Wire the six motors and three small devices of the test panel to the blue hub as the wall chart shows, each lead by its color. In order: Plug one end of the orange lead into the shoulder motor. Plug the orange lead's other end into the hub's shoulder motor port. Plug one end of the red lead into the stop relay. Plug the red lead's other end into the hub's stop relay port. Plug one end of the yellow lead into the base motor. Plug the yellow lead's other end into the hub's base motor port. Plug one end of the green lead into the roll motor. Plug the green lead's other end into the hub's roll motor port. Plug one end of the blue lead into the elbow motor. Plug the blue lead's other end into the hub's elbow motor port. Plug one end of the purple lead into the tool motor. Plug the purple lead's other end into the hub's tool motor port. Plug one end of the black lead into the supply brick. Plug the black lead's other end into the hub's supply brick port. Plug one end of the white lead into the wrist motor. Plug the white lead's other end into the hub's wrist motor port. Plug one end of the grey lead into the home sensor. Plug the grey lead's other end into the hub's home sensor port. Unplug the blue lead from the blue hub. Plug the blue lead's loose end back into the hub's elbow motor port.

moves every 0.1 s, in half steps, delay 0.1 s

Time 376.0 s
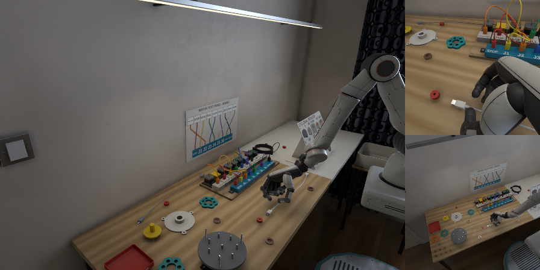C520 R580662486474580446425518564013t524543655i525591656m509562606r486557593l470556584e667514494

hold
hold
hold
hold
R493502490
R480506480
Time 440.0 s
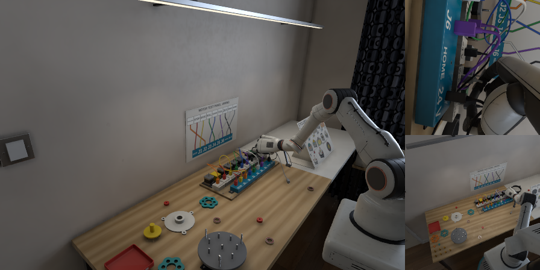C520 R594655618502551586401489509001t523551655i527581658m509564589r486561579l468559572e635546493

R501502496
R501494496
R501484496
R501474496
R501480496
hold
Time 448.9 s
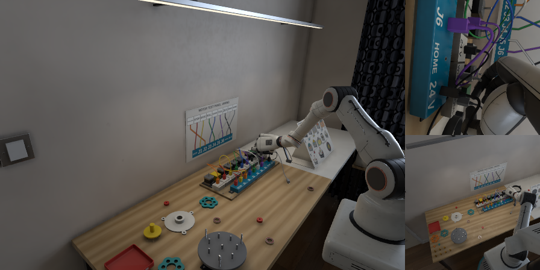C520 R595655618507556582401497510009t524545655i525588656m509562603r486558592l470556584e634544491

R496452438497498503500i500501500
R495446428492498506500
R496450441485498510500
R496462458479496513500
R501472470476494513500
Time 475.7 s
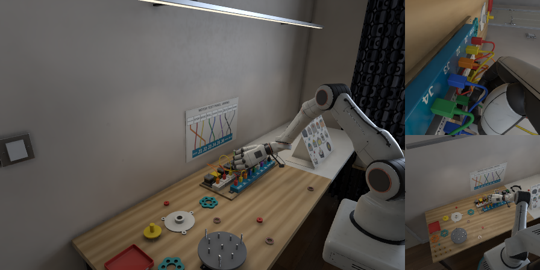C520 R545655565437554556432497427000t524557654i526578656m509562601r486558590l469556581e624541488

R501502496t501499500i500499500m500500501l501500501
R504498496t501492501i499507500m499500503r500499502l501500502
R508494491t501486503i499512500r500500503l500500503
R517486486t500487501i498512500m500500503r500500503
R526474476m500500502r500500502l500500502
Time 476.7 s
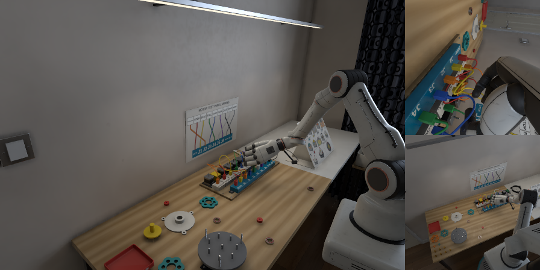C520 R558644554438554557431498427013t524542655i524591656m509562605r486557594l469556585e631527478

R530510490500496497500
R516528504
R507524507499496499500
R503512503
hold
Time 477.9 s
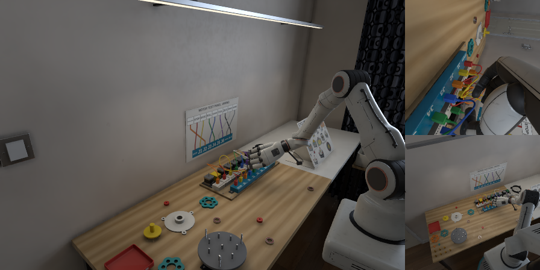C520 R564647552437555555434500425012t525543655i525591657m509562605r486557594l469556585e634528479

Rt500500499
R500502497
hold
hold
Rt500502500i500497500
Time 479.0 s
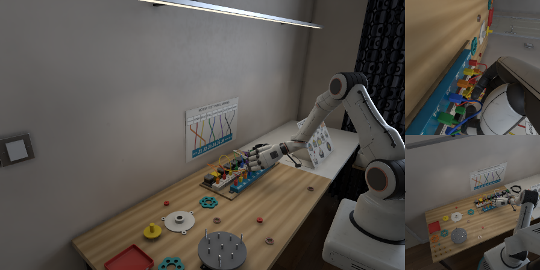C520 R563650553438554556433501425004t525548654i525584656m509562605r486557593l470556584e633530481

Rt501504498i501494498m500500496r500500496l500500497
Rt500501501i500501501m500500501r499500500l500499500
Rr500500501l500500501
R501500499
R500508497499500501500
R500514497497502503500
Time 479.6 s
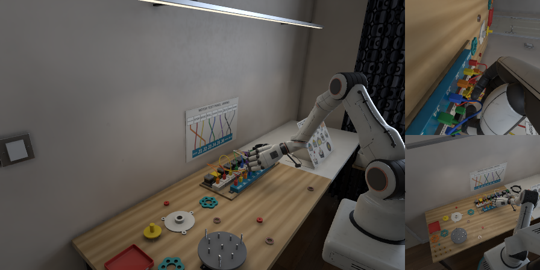C520 R563650553438554556433501425004t525548655i526585657m509561606r486557593l470556585e633530481

R497514497496504504500
R499512496496504504500
R497508497
R499504499499502501500i499500499
hold
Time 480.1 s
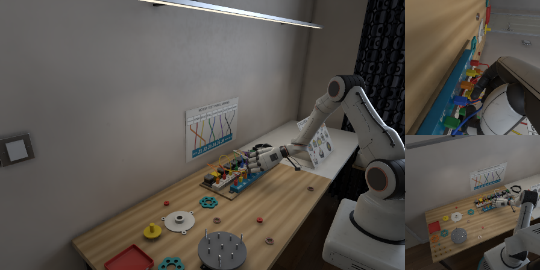C520 R563654553437554556432496427004t524548655i526585657m509561605r486557594l470556585e633532483

hold
Rt500503500i500498501m500501500
R497502497t500505500i500496501
R497504497t500505500
Rt500504500i501494500m500500501
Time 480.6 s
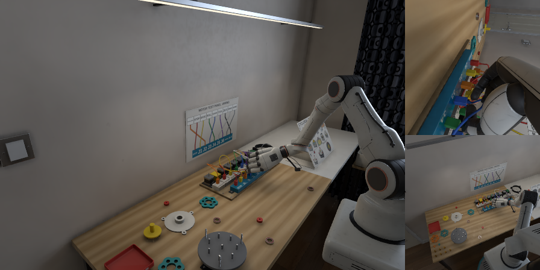C520 R563654553437554556431496427001t524550655i525584657m509562605r486557594l470556585e633533483

Rt500504500i501494500
R499504501i501494499
R499508504t500504499i501494499
R499510504t500504499i500499499
R500512503t501500499i500499499
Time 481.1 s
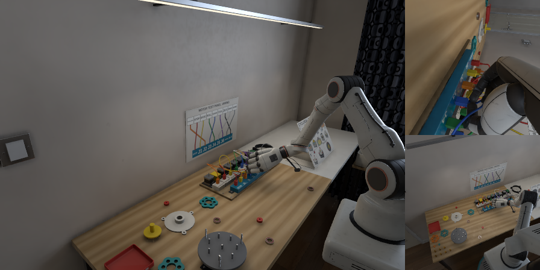C520 R562654553437554556431496427000t524555655i526577657m509562605r486557594l470556585e633533484

R501516501t501503498i501495498m500500499r500500499l501500499
R500518500m500500498r500501497l501500497
R500522500m500500497
R500526500r500501497l500500498
Rm500500498l500500499
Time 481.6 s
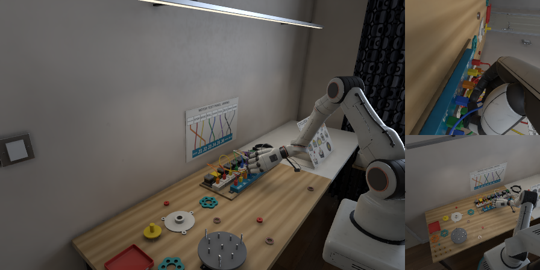C520 R562655553437554556431496427000t524556654i526578656m509562602r486558591l470556582e633534484

hold
Rl500500499
hold
R500524500
R500512500t501498500i500500499m500500501r500500501l501500501
R501500499t501489500i499510500m500500503r500500503l501500502
R503496497t500482503i498517500l500500503
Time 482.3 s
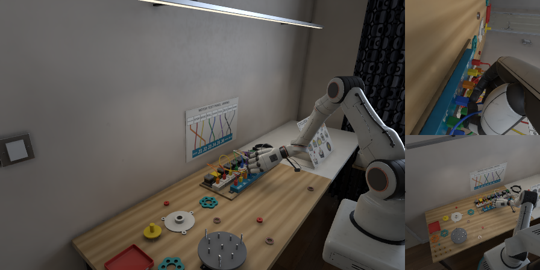C520 R563655553438554556431496427000t524556654i526578656m509562601r486558590l470556581e633534484

R506492494t500484501i497517501m500500503r499500503
R515484484t500490500i498513501m500500502r500499502l500500502
R526472473t500497499i498510501r500499501
R542458460
R554448450500498500500i500499500
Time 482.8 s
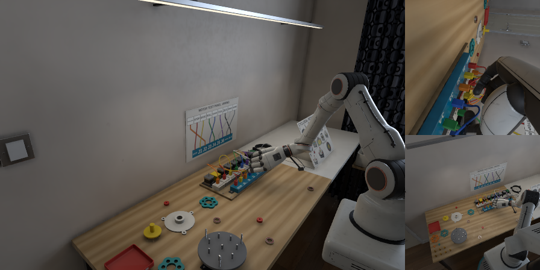C520 R567651550438554556431496428022t524537655i523599657m509562605r486557594l470556585e635530481

R561438445t500501500i500496500
R563428447i501496500
R561420448501498501500t499502498
R563412447504496501500t498503495i500499500
R567412442506498497500
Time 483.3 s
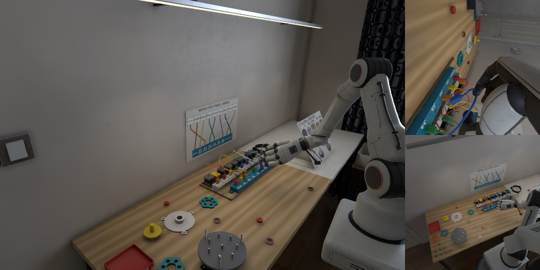C520 R582633536436553555433496426020t524538656i524596657m509562605r486557594l470556585e642516467

R556432448t500500499
R549458455t500499500
R547480460497502500500
R536494468494502500500
R524498478494502500500
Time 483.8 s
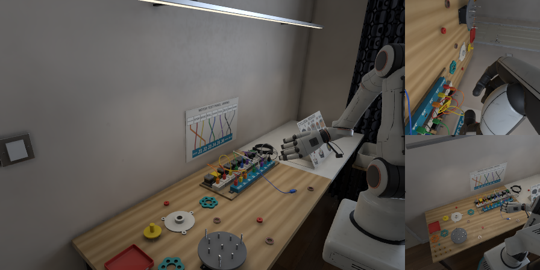C520 R596620524437553557432498426020t524538654i524596657m509562605r486557594l470556585e648505447

R510500490
hold
hold
hold
hold
R500500500
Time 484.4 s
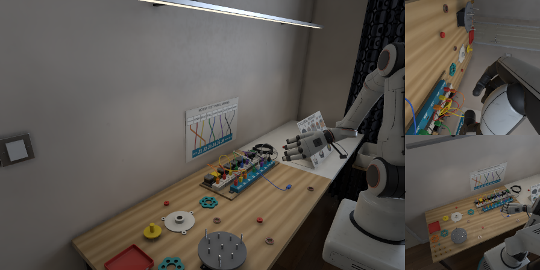C520 R599620521437554556432496427020t524538654i524596657m509562605r486557594l470556585e648504446

hold
R500500500
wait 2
R486502492494492494500t501505501i501495500
R471504484490484487500t501505499i501495498m500500499r500500499l501500499
R451506475486474480500t500501500i500498500m500500501r499500500l501500500
R437508467483468475500t500500499i500498499m499500500
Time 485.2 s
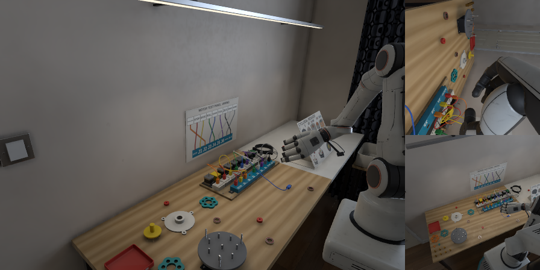C520 R595622519437561548437496422014t525542654i525592656m509562605r486557593l470556584e647505446

R429510462481464471500t500506498i501492498m500500497r500501497l500500498
R426510459481460468500t500502501i500499501m500500501r500500501l500499500
R426510459484460465500t501504499i501495499m500500499r500500499l500500499
R423512459487460465500t500498501i500503501m500500502r500500502l500500501
R421512457490460465500t500498501
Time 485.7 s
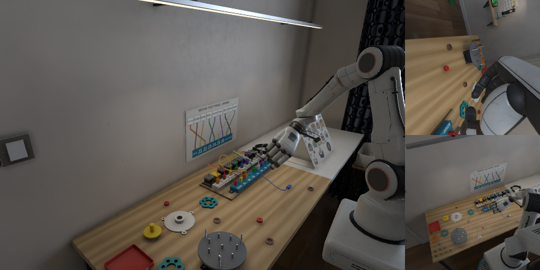C520 R576626507448584515467497405008t525545653i525587655m509561604r486557593l469555584e636506450

R423512456491460463500i499503501
R423512456495460462500
R424512457499462463500
R426512456501462465500
R424514455504460465500
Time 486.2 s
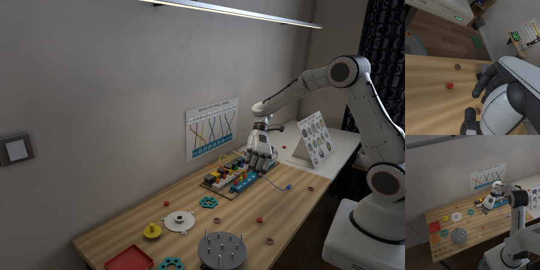C520 R556630494480598497504498400012t525543655i525590656m509561605r486557594l469555584e616514456

R424514455506460465500
R423514453509462464500
R426514453514462466500
R426514453516460466500
R428514453518462467500
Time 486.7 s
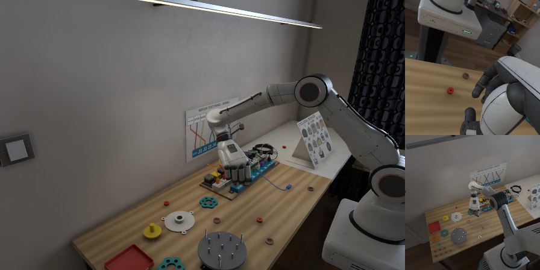C520 R537634482515599505540498408012t525543655i525590656m509561605r486557594l469555584e590529454

R428516453521462470500
R431516456524462473500
R437514459522466474500
R451510467518474481500
R467508479514480488500
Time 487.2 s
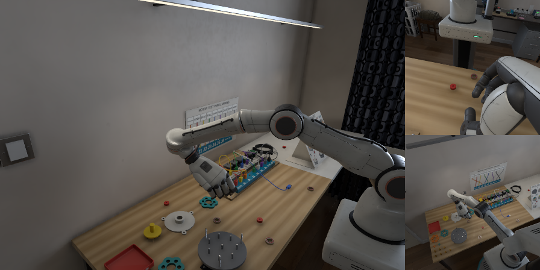C520 R519638472535588532568499427012t525543655i525590656m509561605r486557594l469555584e566552442

R483504489510486493500
R490502493506492497500
R496500496503496500500
hold
hold
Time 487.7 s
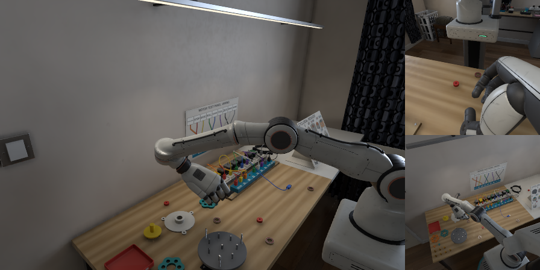C520 R515639469536584541575500433012t525543655i525590656m509561605r486557594l469555584e561561437

hold
hold
hold
R507496501
hold
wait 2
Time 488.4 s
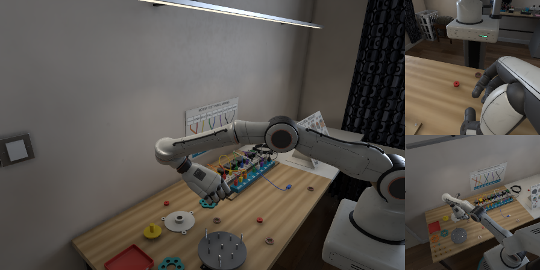C520 R516638470536584541575500433012t525543655i525590656m509561605r486557594l469555584e561560437

hold
B498495500
B495487500
R506496503500500500500 B491478500
R506496503 B488470500
B485462500
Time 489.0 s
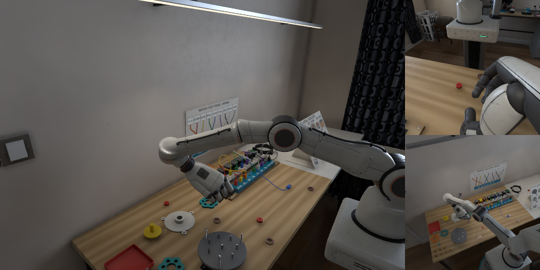C520 R520638472536584541575500433012t525543655i525590656m509561605r486557594l469555584e566560439

B482454499
B480448499
B478444500
B476439500
B475436499
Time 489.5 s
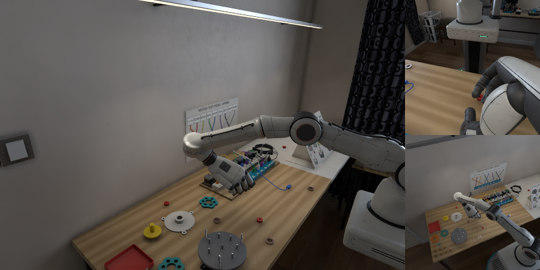C520 R543638486536584541574500433012t525543655i525590656m509561605r486557594l469555584e589561453

B475436499
B475435499
B475437499
B477440500
B478443500
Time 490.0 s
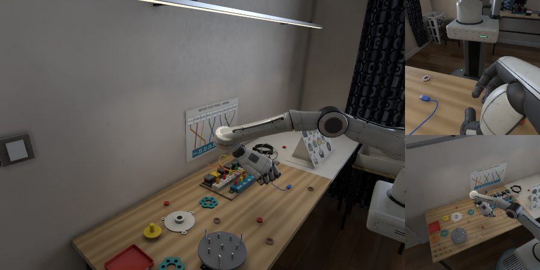C520 R576638506536584541574500433012t525543655i525590656m509561605r486557594l469555584e621561473

B480448499
B482455499
B485463500
B489471500
B492479500
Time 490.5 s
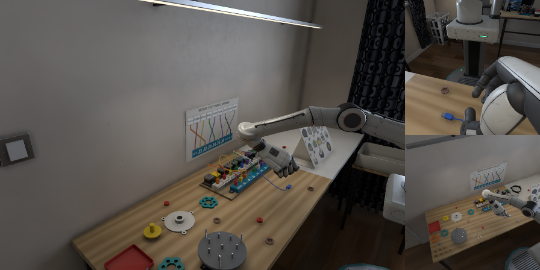C520 R601638521536584540574500433012t525543655i525590656m509561605r486557594l469555584e646561487

B495487500
hold
hold
hold
hold
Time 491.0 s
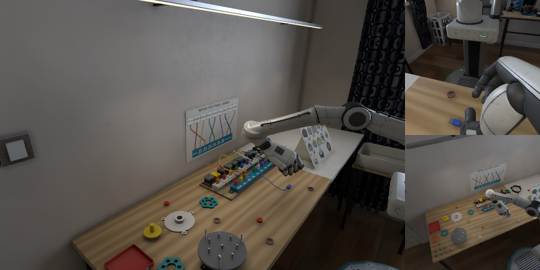C520 R606638524536584540574500433012t525543655i525590656m509561605r486557594l469555584e651561491

hold
R506518503
R507540504500502500500
R510566507
R510576510
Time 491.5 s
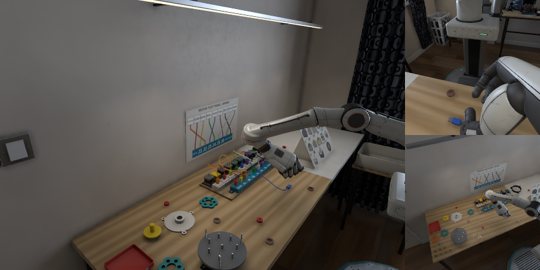C520 R607643524537584540574500432012t525543655i525590656m509561605r486557594l469555584e651563491

R510576510499498501500
R509564508
R506544506
R503526503500496503500
R501510501
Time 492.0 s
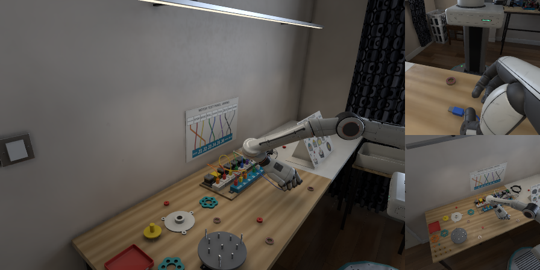C520 R609661526538584540574499432012t525543655i525590656m509561605r486557594l469555584e649572493

hold
hold
hold
R503498500
hold
R507500504
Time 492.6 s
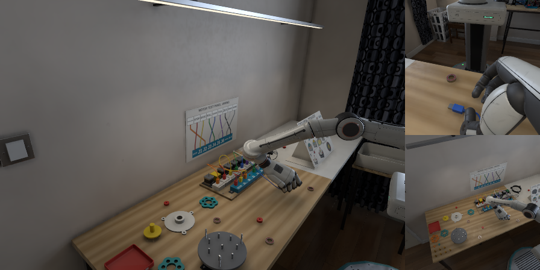C520 R608663527536584541575500433012t525543655i525590656m509561605r486557594l469555584e649572493

R516502515
R522510524
R520518525
R516524518
R510528510
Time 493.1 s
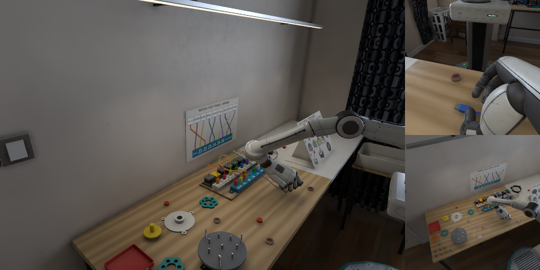C520 R612665531536584541575500433012t525543655i525590656m509561605r486557594l469555584e650571495

R504524504
R501518501
R503510500
hold
hold
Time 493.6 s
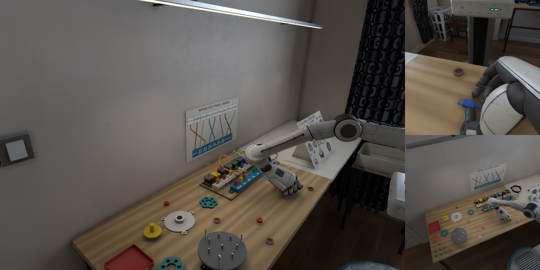C520 R613671532537584541575500433012t525543655i525590656m509561605r486557594l469555584e650575496

hold
hold
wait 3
R500500500
hold
R503498500
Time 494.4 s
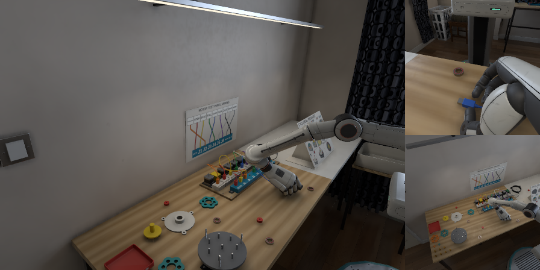C520 R613671532536584541575500433012t525543655i525590656m509561605r486557594l469555584e650575496

hold
Rt500505500i500497500
Rt500507500i501495500
hold
Ri501495500
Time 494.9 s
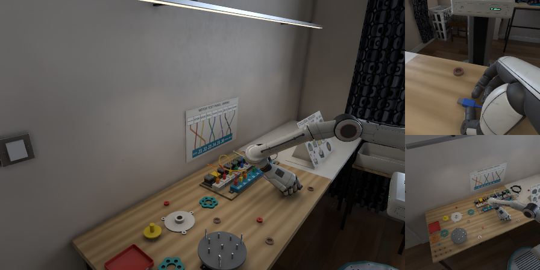C520 R613671532536584541575500433007t525547655i525588657m509561605r486557594l469555584e650575496

Ri500495500
Rt500502500i500495500
Rt500498500i500499500
Rt500502498i500497498m500501499r500500498l501500499
Rt501507496i502493496m500500496r500500496l501501496
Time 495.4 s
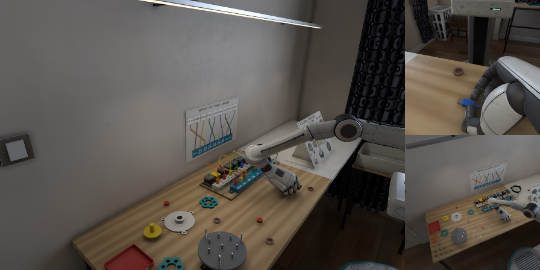C520 R613671532536584541575500433002t525549655i526583657m509561605r486557594l469555584e650575496

Rt501512494i502490494m500500495r500500496
Ri502490495m500500495r500500496l501501496
R503488500t501510496i501491496m500500495r500500496l501501497
R503478500t501506498i501494498m500500496r500501496l501501497
R503470500t501505498i501495498m500500496r500501496l500501497
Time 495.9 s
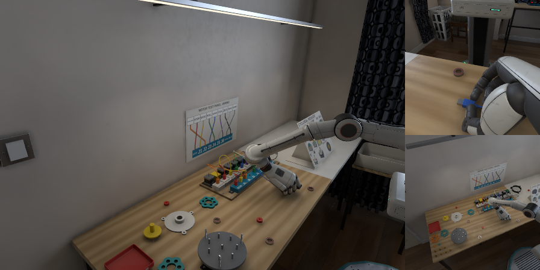C520 R612670532536584541575500433000t524550654i526582656m509562597r486557587l470557579e650574496

R503470500m500500496r500501496l500501497
R501478501m500500496r500501496l500501497
R503492500t500506498i500494498m500501496r500501496l500501497
Rm500501497r499501497l500501497
Rt501506498m500502498r499502498
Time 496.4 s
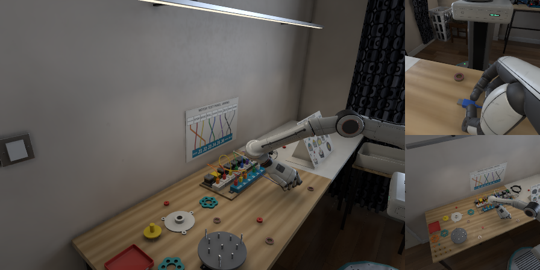C520 R612665532536584541575500433001t524550655i526581657m509562591r486559581l469559574e650570495

Ri501494497
R503496500499500501500m500501499r500502499
R501488501496506507500
R500476506490514516500
R499462507485522527500t501508496i501493496
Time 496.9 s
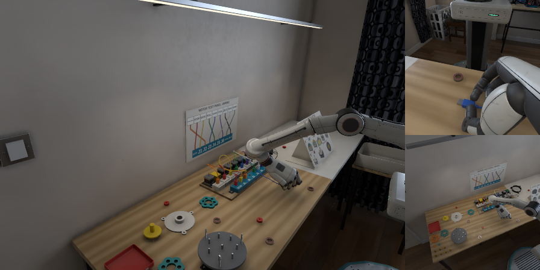C520 R612664532534586538573501431002t525550655i526581657m509564589r486561579l469559572e651569496

R497452509481530534500t501507497i501494497
R497444509480534539500t501509496i502492496
R496440510478536540500t501510495i502491495
R495438511478536543500t501511495i502490494
R493440513481536543500t502513494i502489493
